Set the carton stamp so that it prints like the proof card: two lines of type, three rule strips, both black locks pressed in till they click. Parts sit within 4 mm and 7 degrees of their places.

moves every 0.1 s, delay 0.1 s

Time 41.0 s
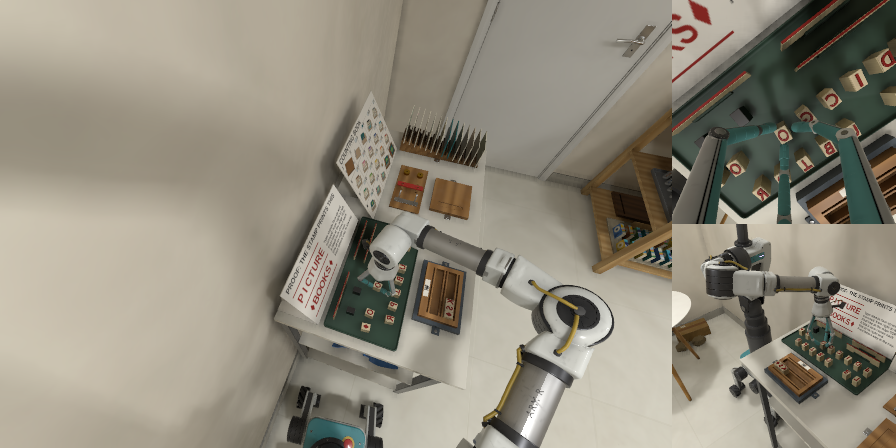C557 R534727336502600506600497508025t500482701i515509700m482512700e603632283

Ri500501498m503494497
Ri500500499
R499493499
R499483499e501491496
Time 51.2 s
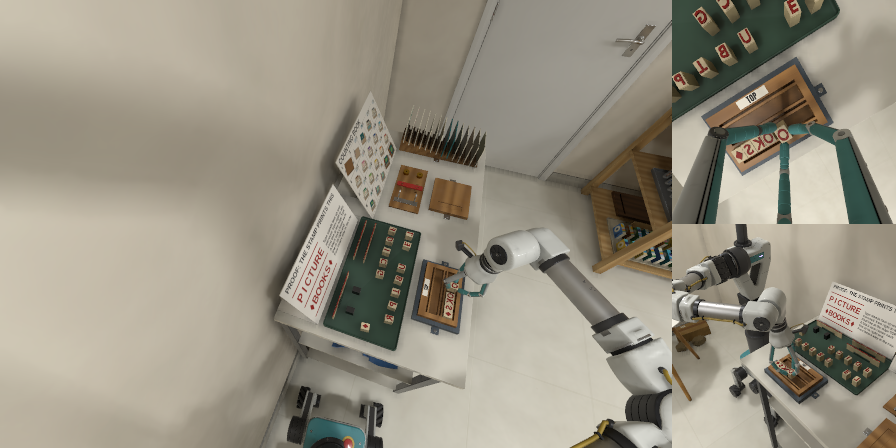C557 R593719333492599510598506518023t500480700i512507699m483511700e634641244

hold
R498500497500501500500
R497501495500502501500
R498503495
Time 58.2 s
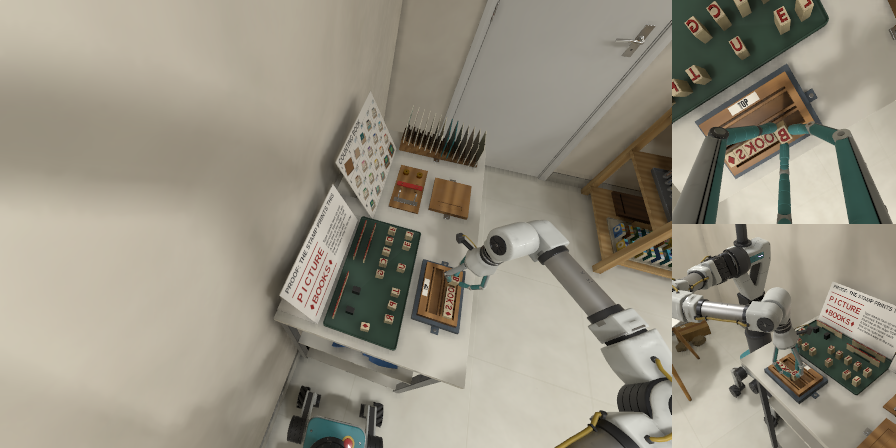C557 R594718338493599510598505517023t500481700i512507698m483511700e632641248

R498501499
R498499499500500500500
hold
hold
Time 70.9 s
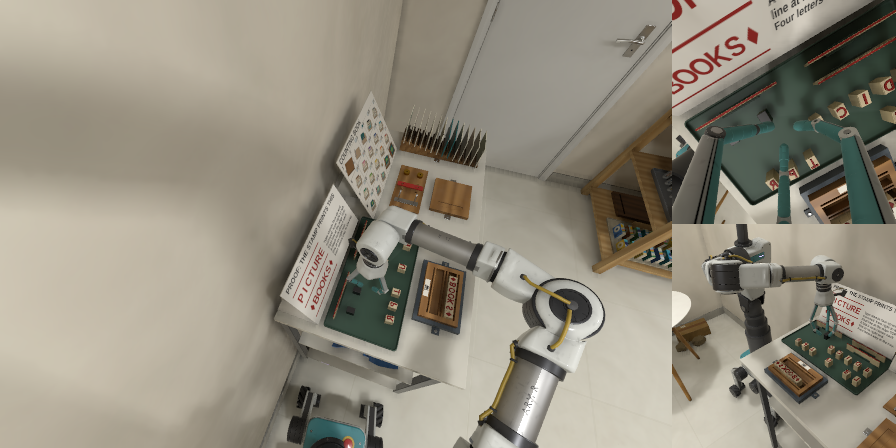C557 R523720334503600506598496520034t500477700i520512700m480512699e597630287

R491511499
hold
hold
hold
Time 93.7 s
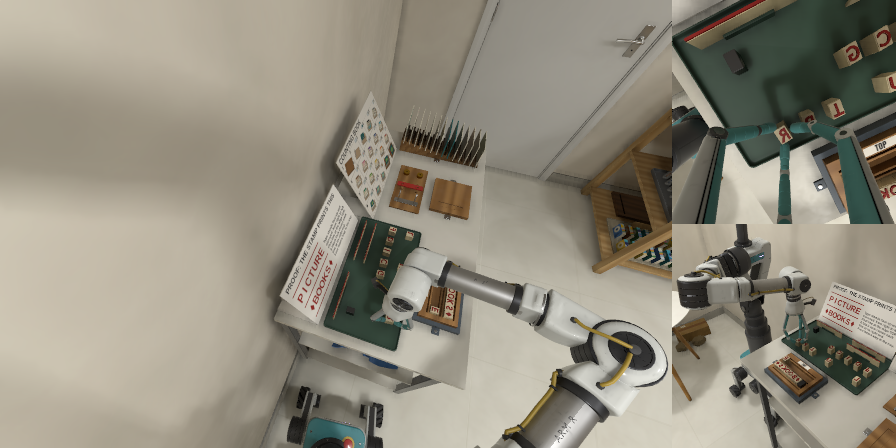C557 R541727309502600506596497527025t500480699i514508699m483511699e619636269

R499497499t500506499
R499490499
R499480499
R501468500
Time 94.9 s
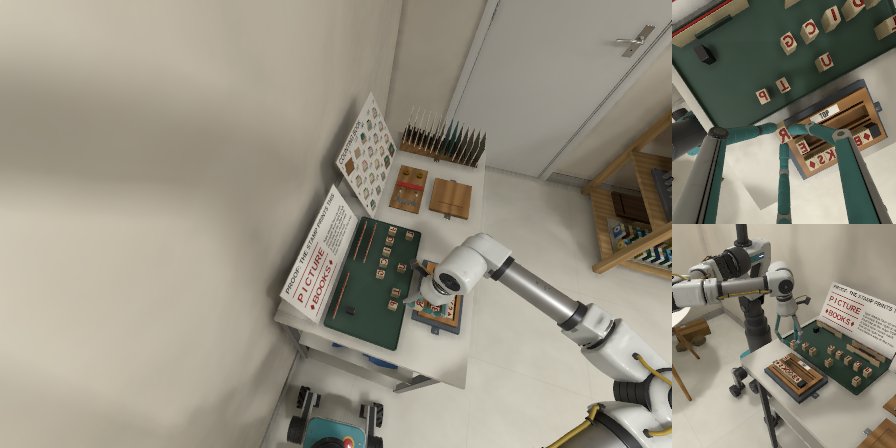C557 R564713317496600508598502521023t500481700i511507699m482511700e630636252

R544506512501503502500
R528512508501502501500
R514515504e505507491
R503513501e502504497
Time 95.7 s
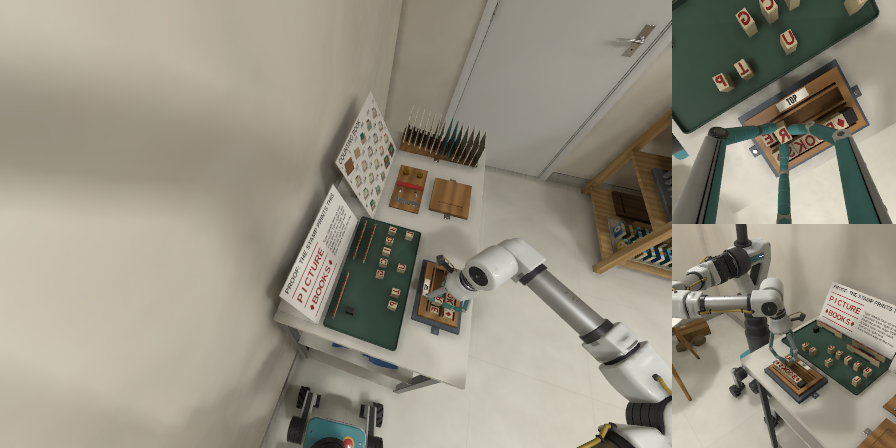C557 R578719322493599510598505518023t500481700i511507699m482511700e635642243

R497500498499500500500
R496502497498499500500
R496503496
R497504497
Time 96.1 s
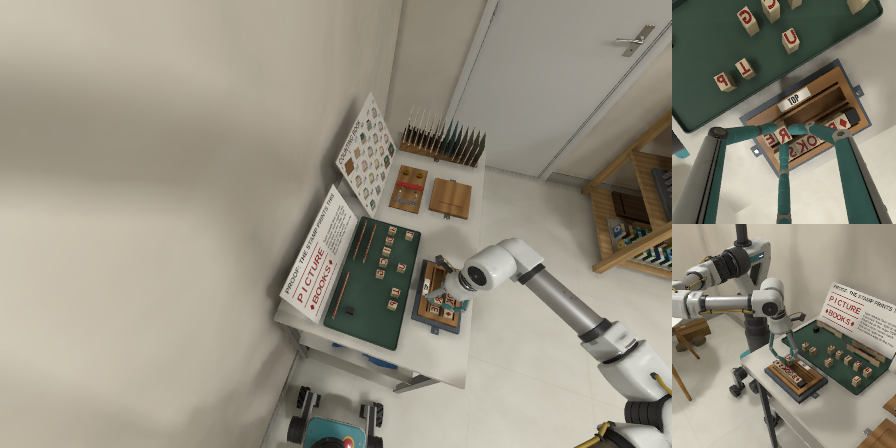C557 R578719321493599509598505518023t500481700i511507699m482511700e635642243

R499503498499500499500
R499502499499500497500
R498502499498500495500
R496503499498500493500
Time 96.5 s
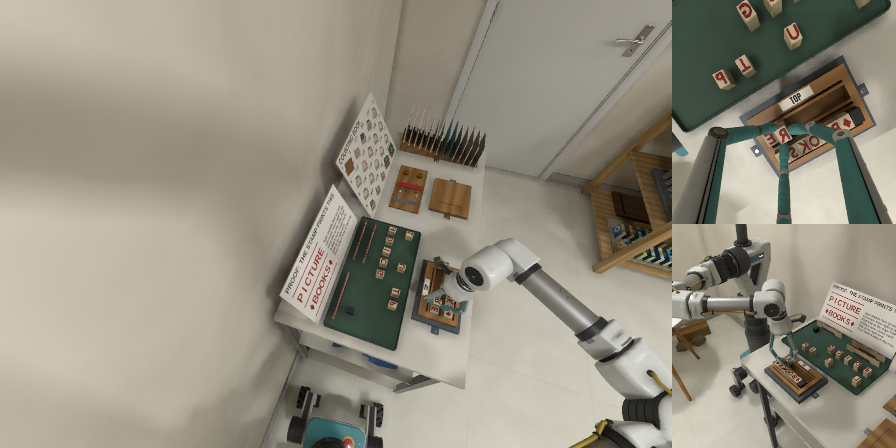C557 R578721321495600507598504519023t500481700i511507699m482511700e634642244

R494503498498500493500
R494504498498500494500t500505499i499500500
hold
hold
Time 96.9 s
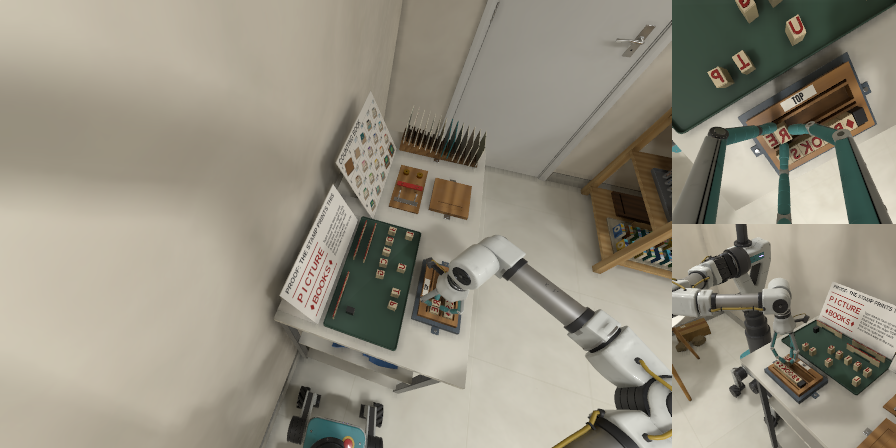C557 R577723320503600505598497519023t500481700i512507699m482511700e632641249

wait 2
R498500499t500502500i500500499m503497499
Rt500501500i499500500m500500501
Rt500499500i501501500m499500500
R499500499t500498500i502501501m498500500
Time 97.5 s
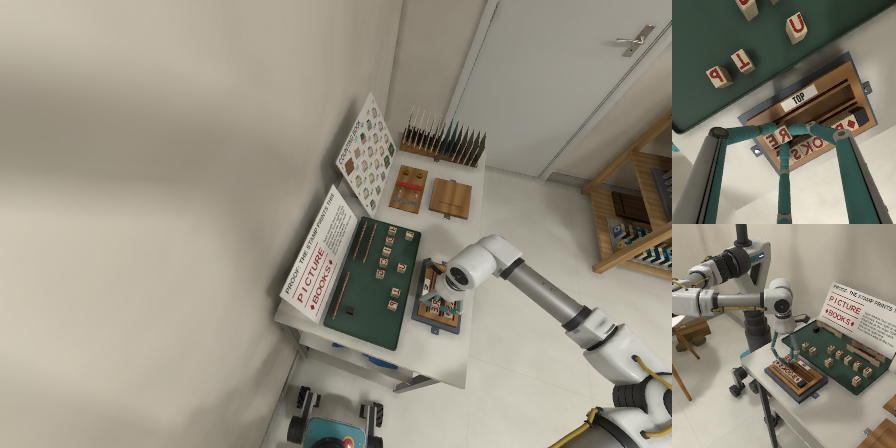C557 R577723320503600504598496519024t500480700i512508698m482512700e632641250

R499499499t500497499i503501500m498501499
R499496499t500497500i503501500m497501500
R498488499i503501500m496502500
R497480502m496502500
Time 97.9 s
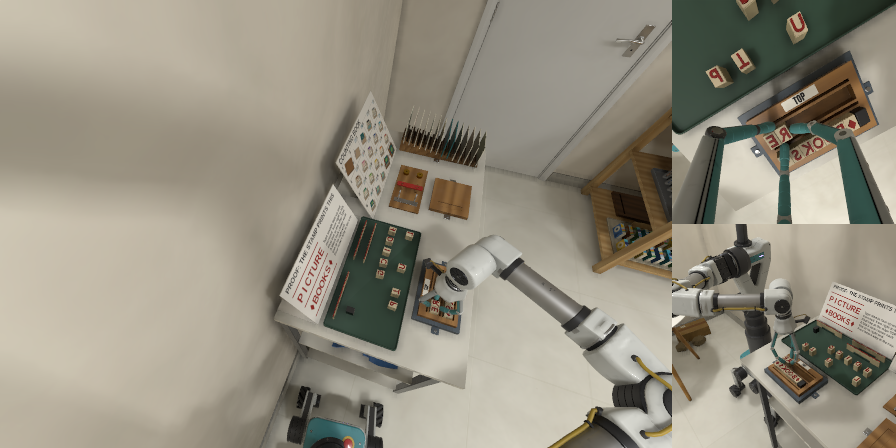C557 R577723320503600504598496519029t500477699i514509699m481512700e632641250

R491480512i503502500m498501500
R483485525i503502501m501499500
R474494538i503502501m502498500e478493538
R468500547501499500500i502501500e472495545
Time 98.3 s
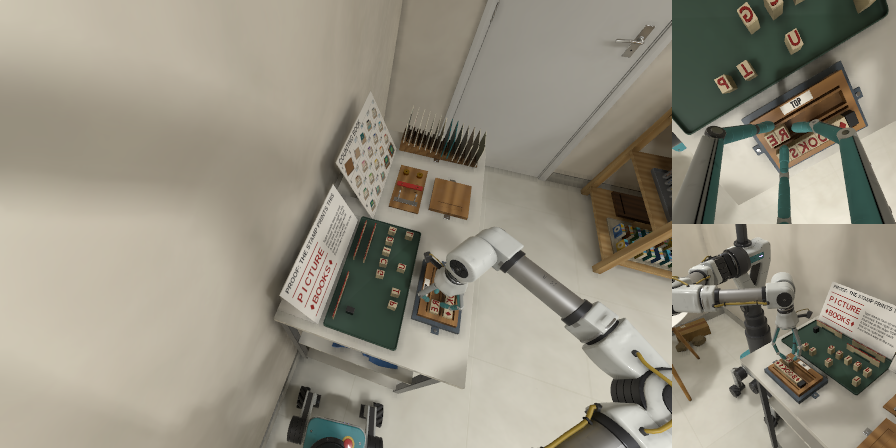C557 R574717324503600504598496519034t500476700i518511699m477513700e630638254

R466503551m501499500e467497548
R466503552e466499545
R468503549501500501500
R471505543502500501500
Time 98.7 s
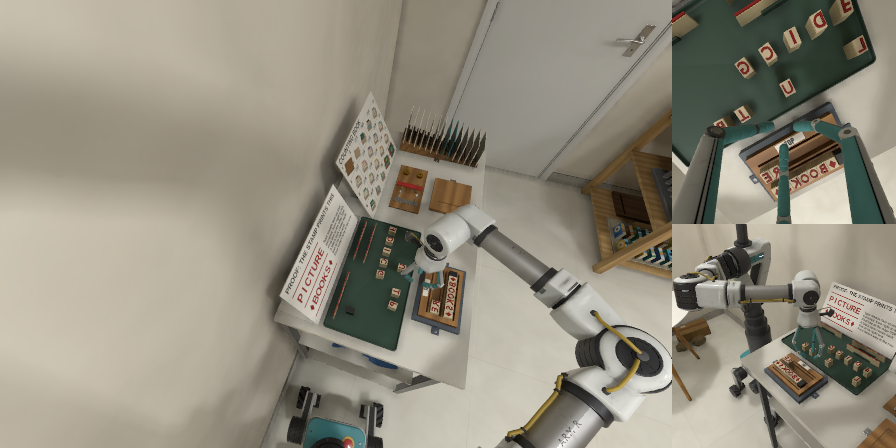C557 R564718340503600504598496520034t500476700i520512699m479512700e618636269

R480510529
R488512516
R495510505
hold
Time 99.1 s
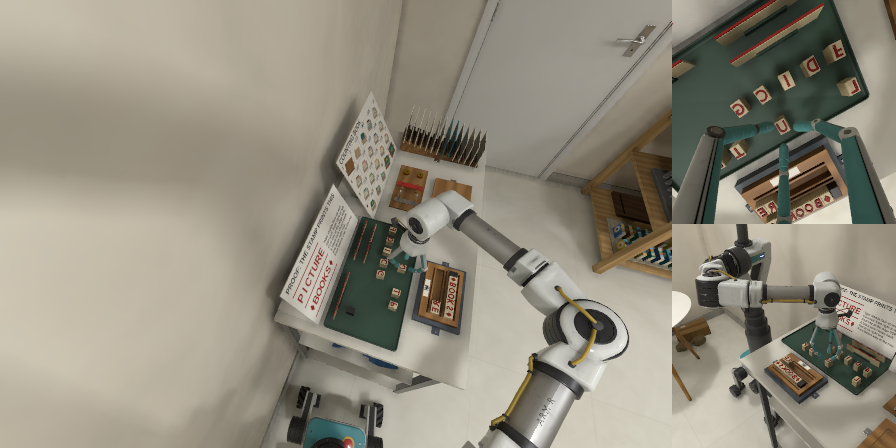C557 R556721352502600505598497520034t500476700i520512699m479512700e610638279

hold
R499499499
hold
R499500499
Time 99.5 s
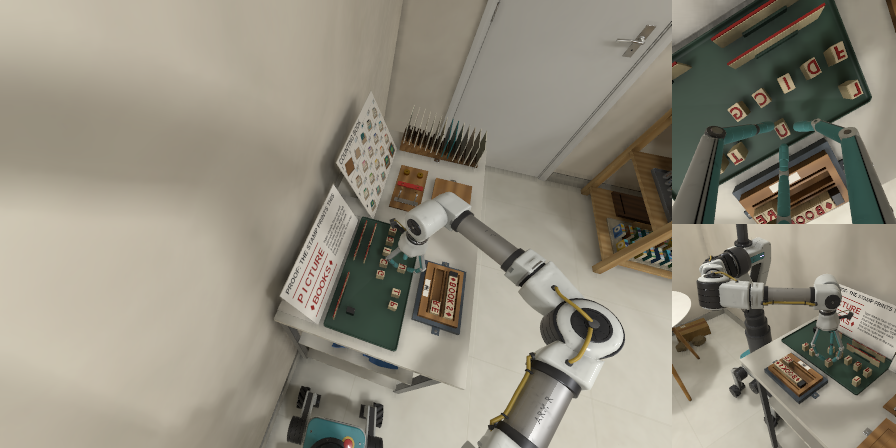C557 R556723353502600506598497519034t500476700i520512699m479512700e610639279

R499504499500502500500
R499509499500503500500
R499511500500503500500
R499510500
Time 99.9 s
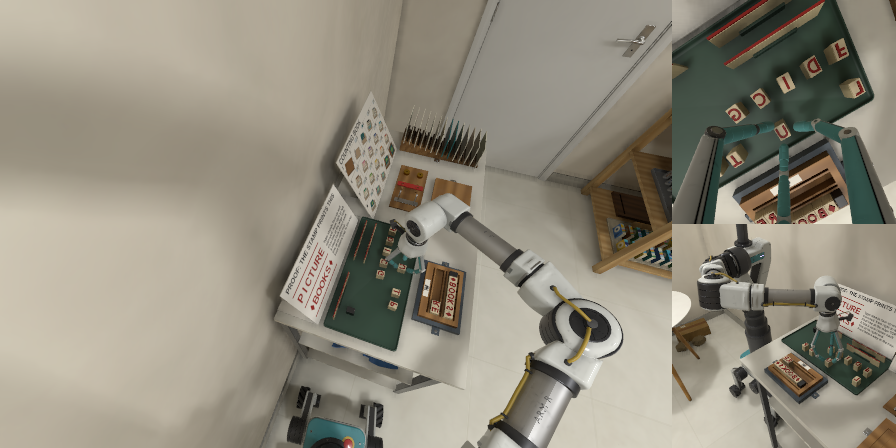C557 R556725353502600506598497517034t500476700i520512699m479512700e610639280

hold
R499502499
hold
hold
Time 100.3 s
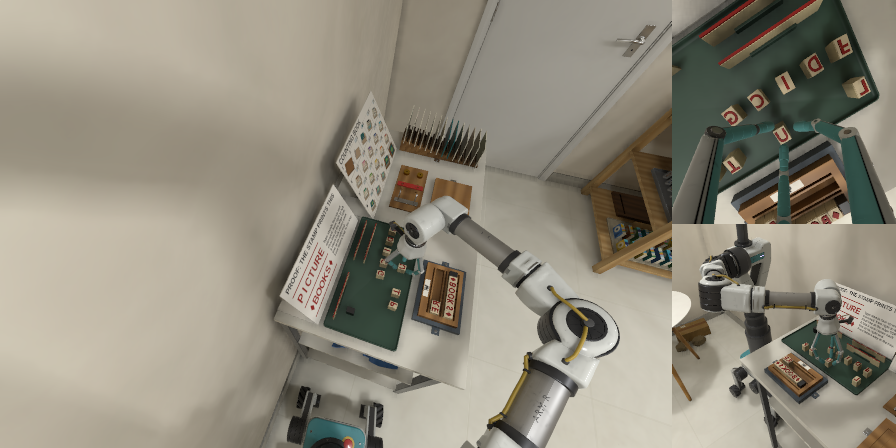C557 R556727353502600506599497516034t500476700i520512699m479512700e610641280

hold
Rt500504499i498499500m503498499
Rt500510499i493496500m508495499
Rt500504500i498499500m502499500
Rt500503499i497498499m505497498
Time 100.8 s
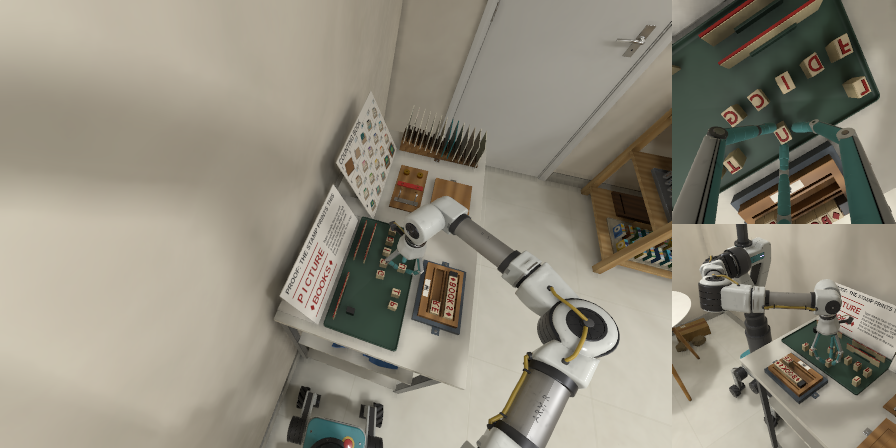C557 R556727353502600506599497516026t500481700i516509699m482511700e610641280

Rt500501499m505495498
Rt500505499i496497499m508493498
R499497499t500506499m506494499
R499490499
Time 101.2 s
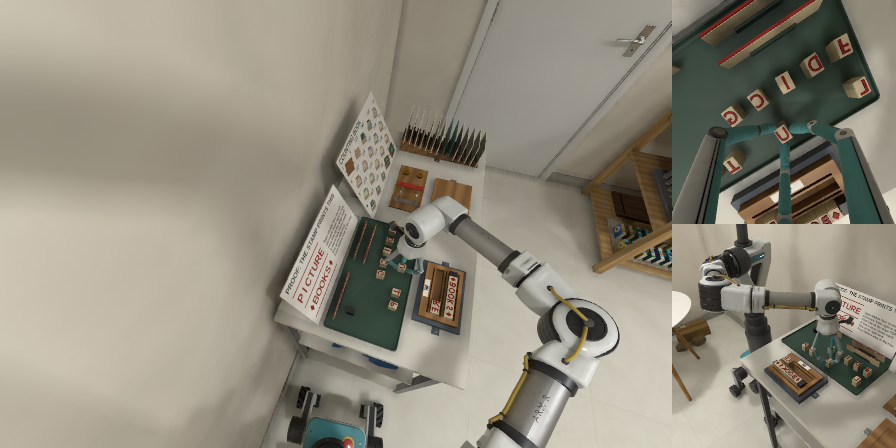C557 R556727353502600506599497516024t500480700i513508698m484511700e610641280

R499481499
R500469498m505493498
R503462495
R512466485500500501500
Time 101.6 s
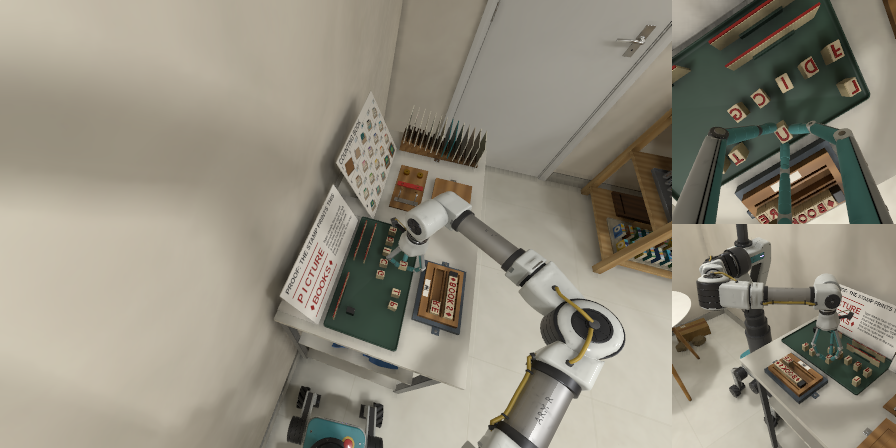C557 R556721353502600506599497516023t500481700i513507698m484511700e610639279

R521477474501500502500e526492470
R531489464501500504500
R536495459502500504500i499500500m504492498
R539498455502499504500
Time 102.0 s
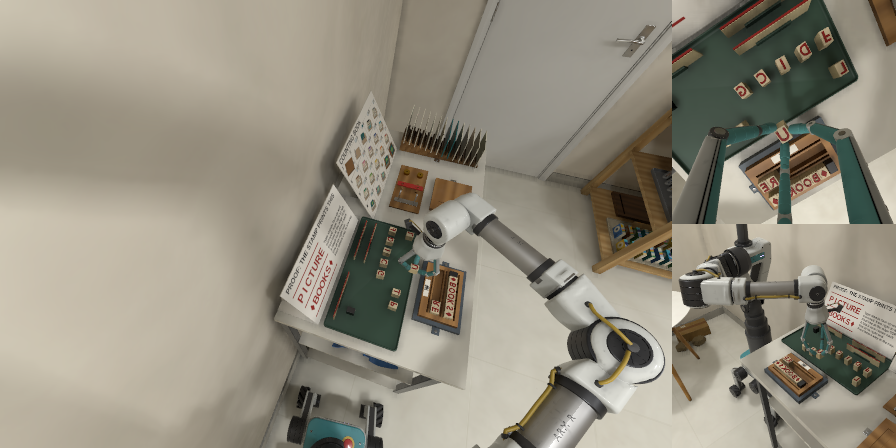C557 R564713344499600507599500516023t500481700i513507698m483511700e618635270

R538499456502499504500
R534502460501499504500
R527507467500500503500
R517513479
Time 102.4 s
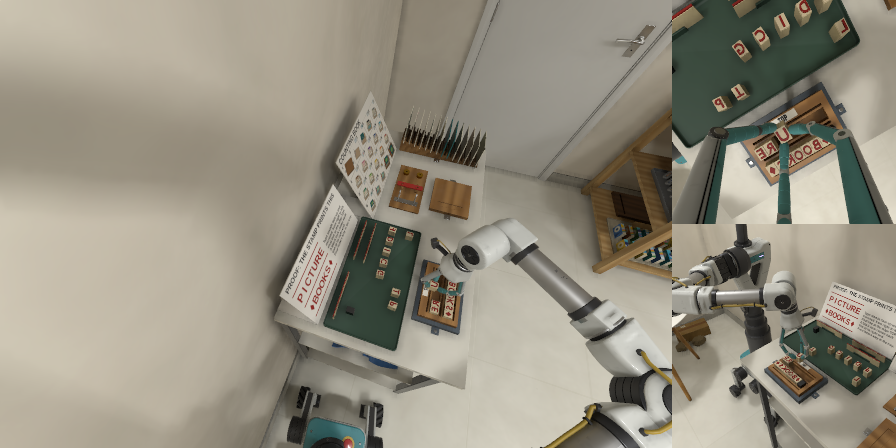C557 R577714330494599510598504517023t500481700i512508698m483511700e631639252

R507515490
R501512497500500500500
hold
hold
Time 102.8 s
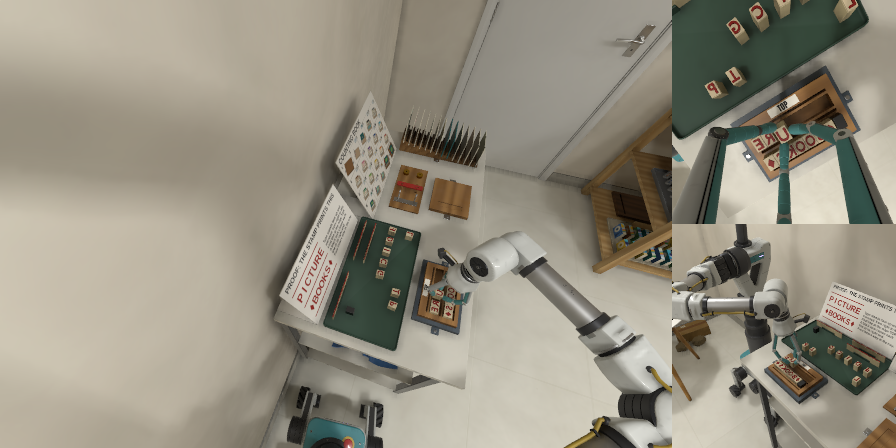C557 R580719326493599510598505517023t500481700i512508698m483511700e634643245

hold
hold
R498500497499500500500e500497499
R497501496498500500500e500499500
R497502496
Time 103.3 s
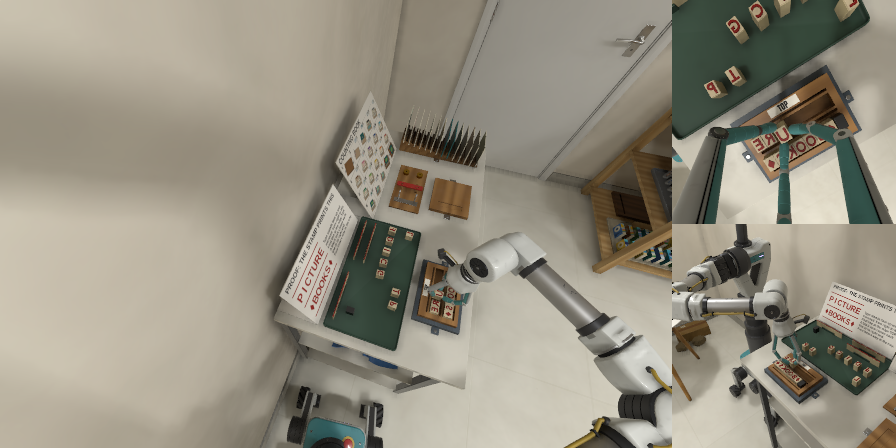C557 R580719326493599510598506517023t500481700i512508698m483511700e634643245

R498503498
R500503499500500499500
R500502499499500498500
R498502499499500496500
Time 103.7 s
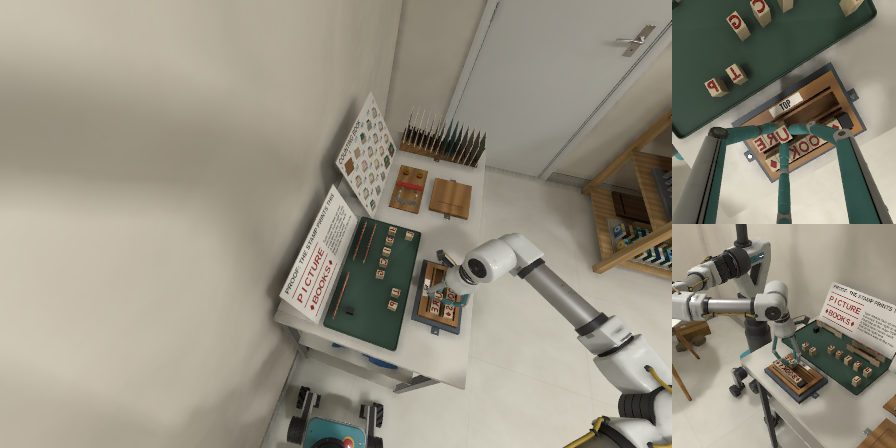C557 R579720325493599508598506517023t500481700i512508698m483511700e634643246

R496503499498500494500
R494504498498500493500
R494504497498500493500
hold
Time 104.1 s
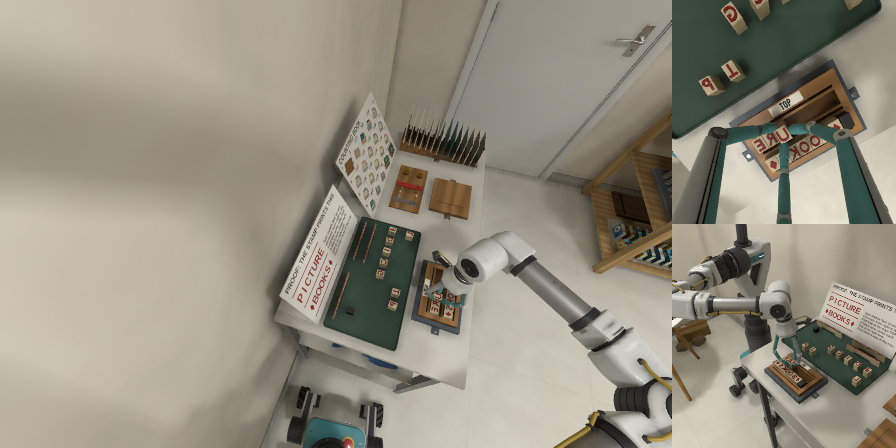C557 R579722325499600506599500517023t500481700i512508698m483511700e632642249

hold
R499499499
hold
hold
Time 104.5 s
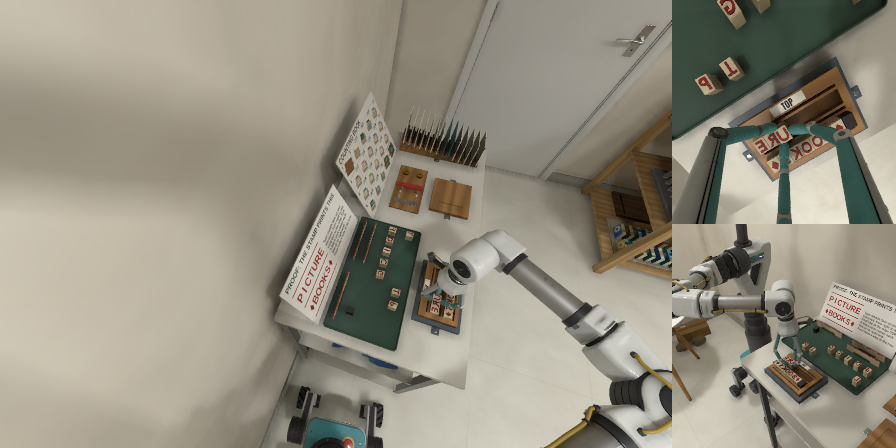C557 R579722324502600505598497517023t500481700i512508698m483511700e631641251

Rt500503499m503496499
R499500499t500499500m501500500
Ri501501500m499500500
R498500499t500498500i502501500m498501500
R498499499t500498500i503502500m497501500
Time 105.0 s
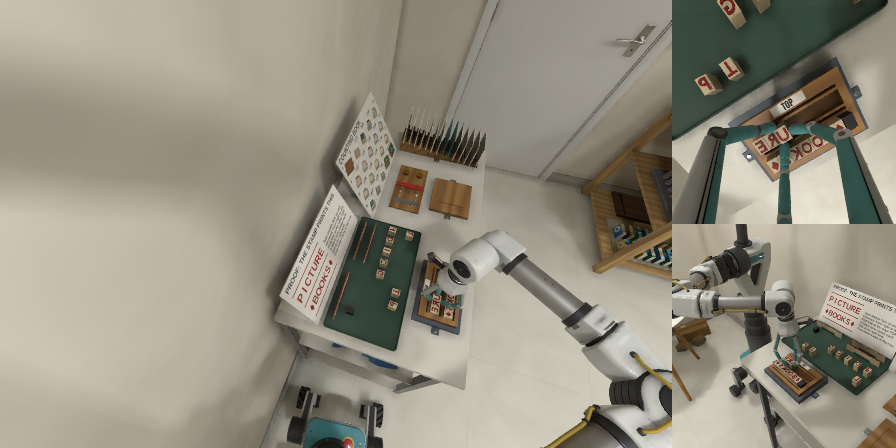C557 R579723324502600505598497517025t500479700i512508698m483511700e631641251

R499496499t500497500i503502500m496501500
R499488499m495501500
R498481499500503500500t500499500m495502500
R494480501500513501500i503501500m499500500
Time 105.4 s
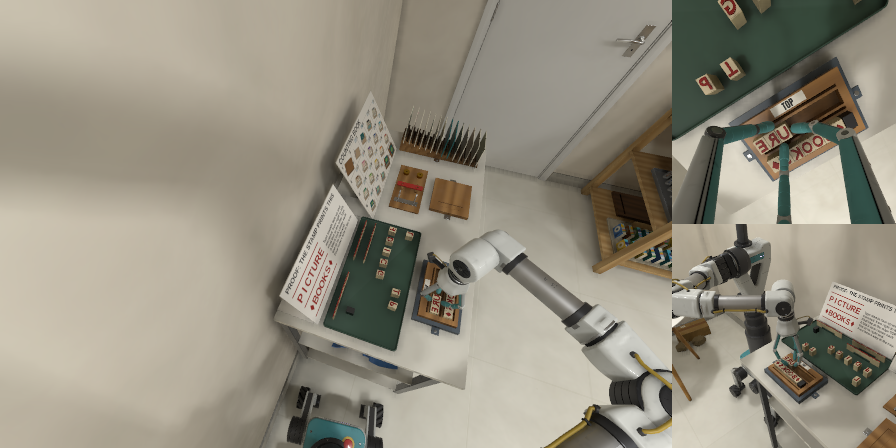C557 R579722324502600505598497517032t500476700i516510698m479512700e631641251

R490485501499525501500i503501501m501499500e496491505
R485492502499540502500t500501500i503501501m502499500e494492509
R481496503499551502500e491492514
R479499504499559503500e491496515
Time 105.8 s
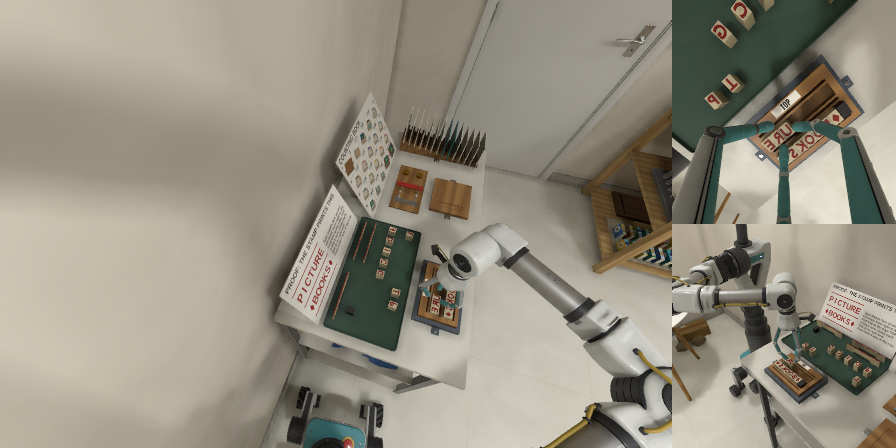C557 R576717325502600504600498492034t500476700i519511699m479512700e630638252

R478501504499562502500e490495516
R478502504499563502500e490495515
R477501503499563501500e490496515
R478500503499563501500e489495515
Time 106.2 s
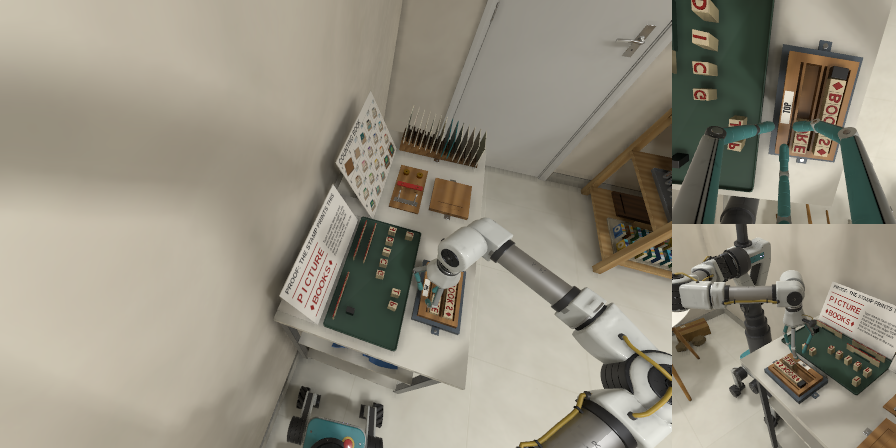C557 R569717326501600501570500428033t500477700i519511699m479512700e626635258

R478501503499563501500e489496515
R478501504498563501500e489495514
R478501504498563500500e489494513
R478500504498563500500e487492514
